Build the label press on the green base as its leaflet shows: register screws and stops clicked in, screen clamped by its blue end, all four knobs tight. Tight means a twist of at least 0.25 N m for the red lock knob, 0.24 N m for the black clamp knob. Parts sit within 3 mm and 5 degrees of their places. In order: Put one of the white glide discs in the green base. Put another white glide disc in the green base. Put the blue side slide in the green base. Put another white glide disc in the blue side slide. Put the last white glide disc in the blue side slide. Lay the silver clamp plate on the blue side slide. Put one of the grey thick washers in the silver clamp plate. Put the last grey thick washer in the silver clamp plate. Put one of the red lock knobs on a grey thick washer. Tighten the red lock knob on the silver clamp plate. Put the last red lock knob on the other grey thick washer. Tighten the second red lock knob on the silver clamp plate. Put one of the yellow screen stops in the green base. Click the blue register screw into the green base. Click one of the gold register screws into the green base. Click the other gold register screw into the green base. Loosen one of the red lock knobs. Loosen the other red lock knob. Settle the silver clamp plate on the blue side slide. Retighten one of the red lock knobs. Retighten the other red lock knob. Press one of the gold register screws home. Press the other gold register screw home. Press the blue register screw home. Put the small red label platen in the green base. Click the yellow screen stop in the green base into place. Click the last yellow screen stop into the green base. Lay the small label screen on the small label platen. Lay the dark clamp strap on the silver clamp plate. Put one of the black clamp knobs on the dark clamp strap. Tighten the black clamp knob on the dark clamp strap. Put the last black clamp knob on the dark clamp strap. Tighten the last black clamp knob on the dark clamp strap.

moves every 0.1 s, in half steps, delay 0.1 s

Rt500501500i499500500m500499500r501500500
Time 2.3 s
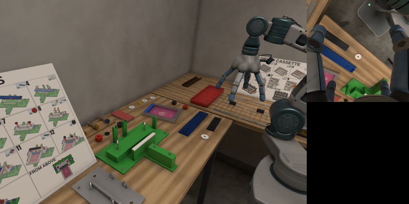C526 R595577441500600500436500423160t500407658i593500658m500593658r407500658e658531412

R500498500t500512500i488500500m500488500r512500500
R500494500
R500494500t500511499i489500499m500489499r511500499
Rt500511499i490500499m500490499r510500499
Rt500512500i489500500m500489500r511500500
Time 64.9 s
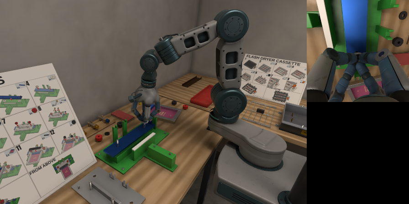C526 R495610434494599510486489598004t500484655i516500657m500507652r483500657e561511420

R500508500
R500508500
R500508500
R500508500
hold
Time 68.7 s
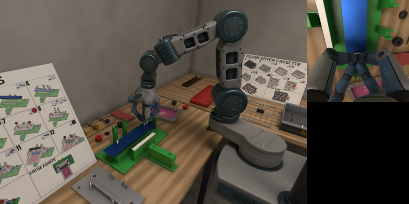C526 R494610434494599511486489598004t500484655i516500657m500507653r483500657e561511421

R501508498
R501508498
R500506500
hold
hold
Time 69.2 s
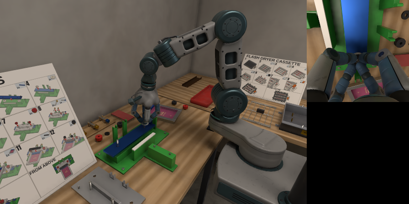C526 R495612434494599511486489598004t500484655i516500657m500507653r483500657e560512421

hold
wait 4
R500504500
R500506500
R500506500t500501500i494500497m500503501r506500497
Rt500498501i499500499m500508503r502500499
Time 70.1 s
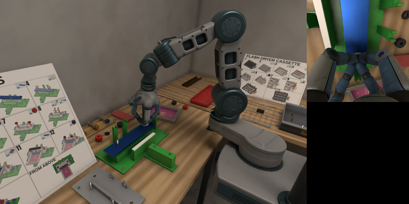C526 R494613434494599511486489598004t500484655i516500657m500507653r483500657e560512421

Rt500497502i502500501m500510505r499500501
Ri503500501m500509504r498500501
hold
hold
hold
R500504500
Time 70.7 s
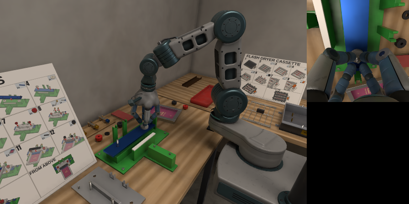C526 R495613434494599511486489598018t500482657i519500657m500518657r481500657e560512421

R500508500
R500512500
R500512500
R500512500
R500510500
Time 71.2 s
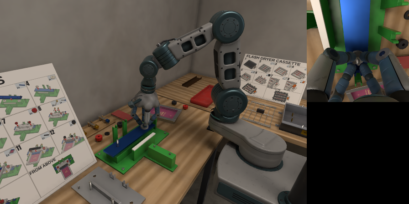C526 R495616434495599511486489598018t500482657i519500658m500519657r481500657e558512421

R500510500
R500510500
hold
hold
R500502500t500492500i507500500m500507500r493500500
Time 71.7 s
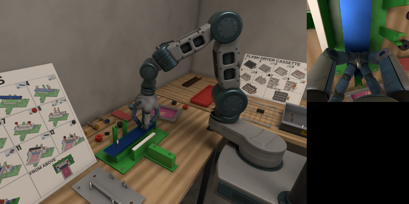C526 R495618434494599511486489598018t500482657i519500658m500519657r481500657e557512421

R500500500t500491500r491500500
Rt500492501r491500501
R500496500t500498500r497500500
R502476501t500501500
R502456508r502500500
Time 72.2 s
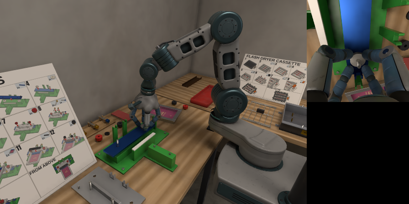C526 R495617434495599511486489598033t500473657i525500658m500525657r473500658e557512421

R504446538
R507450574500502500500t500496500i504500500m500504500r497500500
R509470604500504500500t500496500
R512492617497506501500
R512510625497510501500
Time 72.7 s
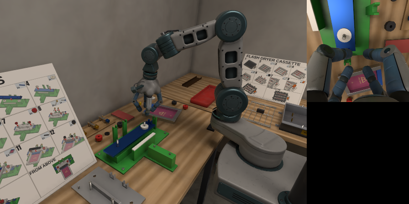C526 R496606451494599510488489599039t500471657i529500658m500529657r472500657e563511425

R513518627499510502500
R512522625502510501500
R513526623502512501500
R513528623501514503500
R512528625499512502500
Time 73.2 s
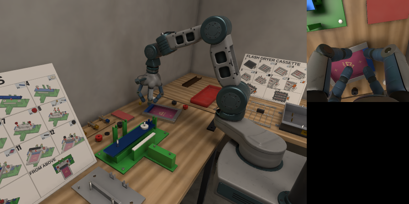C526 R499611485495599509498491600040t500470657i529500658m500529658r471500657e557516439

R512526625499512502500
R511528624501512503500
R513528623501510503500
R512526622501508503500
R509526618502506501500
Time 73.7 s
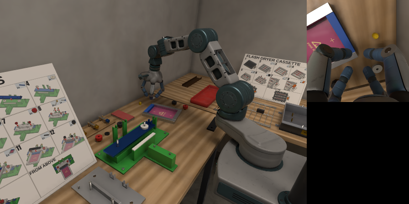C526 R503619518495600508508493599040t500470657i529500658m500529658r471500657e552529459

R507524607502504501500
R505520584
R503514562
R499508531
R498502511
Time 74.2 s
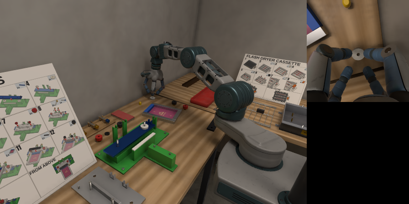C526 R505624541495600508511493599040t500470657i529500658m500529658r471500657e548551475

hold
hold
R500514500
R500528500
R500532500
